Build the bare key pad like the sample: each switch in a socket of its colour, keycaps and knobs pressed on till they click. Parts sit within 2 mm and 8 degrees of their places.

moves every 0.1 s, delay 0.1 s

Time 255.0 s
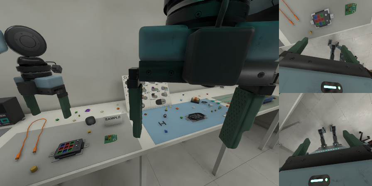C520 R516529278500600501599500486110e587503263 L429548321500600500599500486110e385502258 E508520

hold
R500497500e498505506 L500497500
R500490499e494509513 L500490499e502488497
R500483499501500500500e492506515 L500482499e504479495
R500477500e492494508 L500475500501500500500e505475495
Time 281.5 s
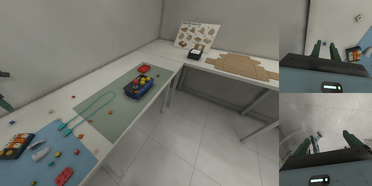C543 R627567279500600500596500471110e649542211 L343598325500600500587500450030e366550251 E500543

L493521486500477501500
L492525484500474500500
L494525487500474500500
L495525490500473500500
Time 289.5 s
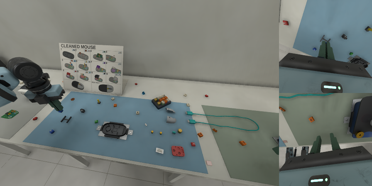C543 R627599278500600500600500501030e649542204 L405599324500600500598500520003e369554257 E500543

B499503547
B499503540
B499502532
B499502525
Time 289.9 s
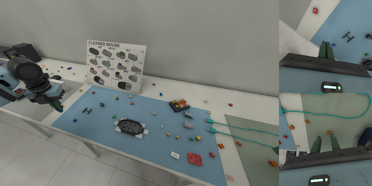C543 R627599278500600500600500501030e649542204 L405599324500600500598500520003e369554257 E500543

B499501518
B500501511
hold
hold
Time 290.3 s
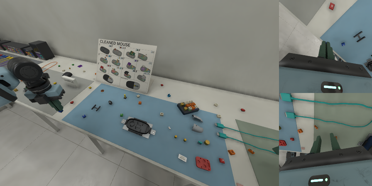C543 R627599278500600500600500501030e649542204 L405599324500600500598500520003e369554257 E500543

hold
hold
hold
R504500511
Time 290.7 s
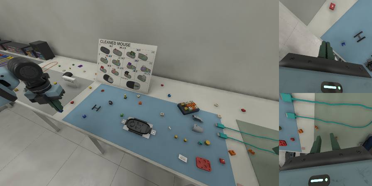C543 R627599278500600500600500501030e649542204 L405599324500600500598500520003e369554257 E500543

R509500524
R513501535
R516501541
R519500546
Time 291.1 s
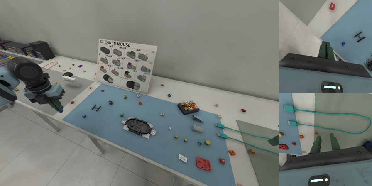C543 R630599285499600500600501501030e649543213 L405599324500600500598500520003e369554257 E500543

R520500550
R520500551
R520501551
R520500551e486503547
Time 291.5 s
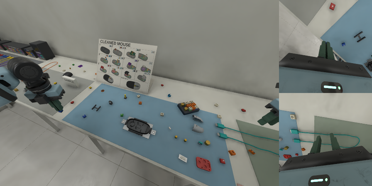C543 R639599309499600499600501501030e647547232 L405599324500600500598500520003e369554257 E500543

R520500550
R518499546
R515501539
R512500530
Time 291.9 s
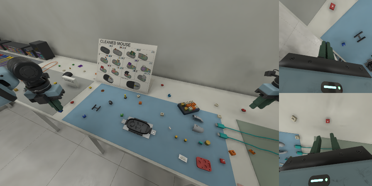C543 R647599330499600499600501501030e640548254 L405599324500600500598500520003e369554257 E500543

R509500521
R506500512
hold
R501499500501501500500
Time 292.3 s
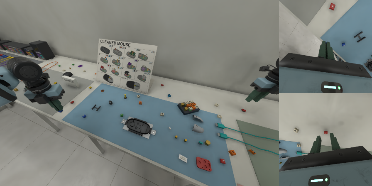C543 R651599340499600499600501501030e632548265 L405599324500600500598500520003e369554257 E500543

hold
R500500500
hold
hold
R499515496500495500500
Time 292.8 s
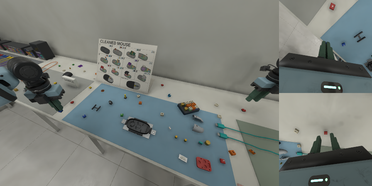C543 R651599340499600500600501500030e632548265 L405599324500600500598500520003e369554257 E500543

R498529493500491499500
R498535493500490499500
R498533495500490500500
R499528497
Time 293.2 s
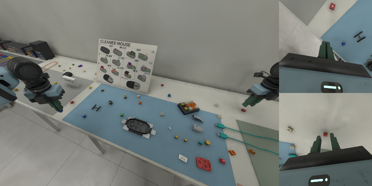C543 R651607338500600500600500509030e634552262 L405599324500600500598500520003e369554257 E500543

R500521499
R500511500
R500506500500499500500
hold
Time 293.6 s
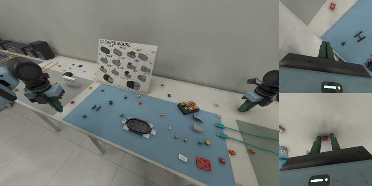C543 R650617337500600500599500516030e634556262 L405599324500600500598500520003e369554257 E500543

hold
hold
R500498500500500501495
R499490501
R499489501
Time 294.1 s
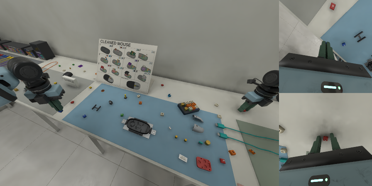C543 R650617337501600500599499517030e634556262 L405599324500600500598500520003e369554257 E500543

Re501494500
hold
hold
hold
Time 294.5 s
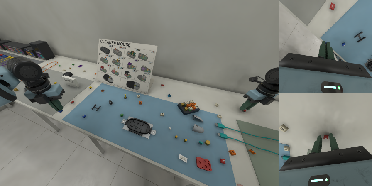C543 R650614337500600500599500517025e635553261 L405599324500600500598500520003e369554257 E500543

R500500500500500500493
hold
R500500500500500500493
R500500500500500500493
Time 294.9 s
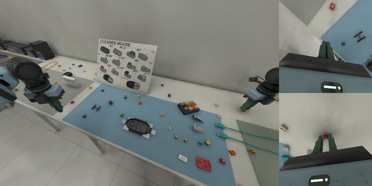C543 R650614337500600500599500517017e634553261 L405598324500600500598500520003e369554257 E500543

hold
R500500500500500500496
hold
R500500500500500500497
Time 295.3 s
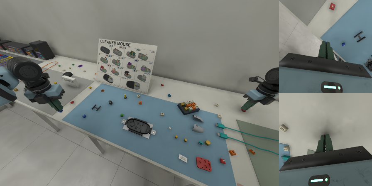C543 R650614337500600500599500517004e634553261 L405598324500600500598500520003e369554257 E500543

hold
hold
R496487500 L510497509
R491473499 L521494518
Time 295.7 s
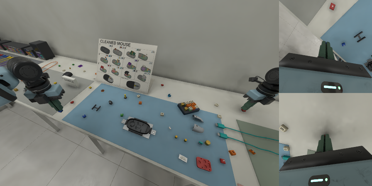C543 R650613337500600500599500517003e634553261 L405598324500600500598500520003e369554257 E500543

R480467498500503500500 L531492526
R466470497499506500500 L536491532
R453480497499506500500 L541489536
R443491496500506501500 L544488538e542493538
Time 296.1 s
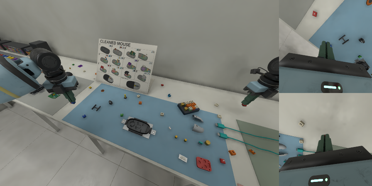C543 R641601336500600500599500512003e636550259 L417595335500600499598500520003e379554270 E500543

R439499495500507501500 L545488539e547488537
R438500495499507501500 L544488539
R438501495499506501500 L539490535
R437500495499506501500e490502514 L533491530
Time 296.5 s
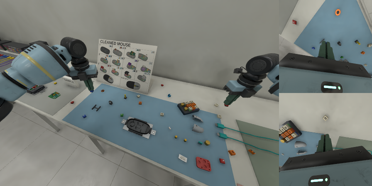C543 R612599334500600500600500501003e636550260 L439590354500600499598500520003e400551286 E500543

R438500494499507501500e487500518 L525493523
R438500495500507501500e484501521 L518495516
R438501495500507500500e481503523 L509498508
R438500495499507500500e477503525 L503499503
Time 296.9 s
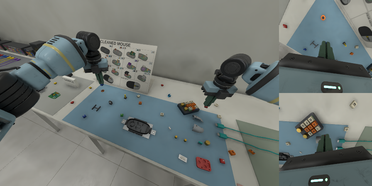C543 R584599332500600500600500491003e630551267 L449587362500600499598500520003e417546294 E500543

R439499495499506501500e474502526 L500499501501500500500
R439500495500506501500 L500500500
R439500495500507500500
R438500495500507500500
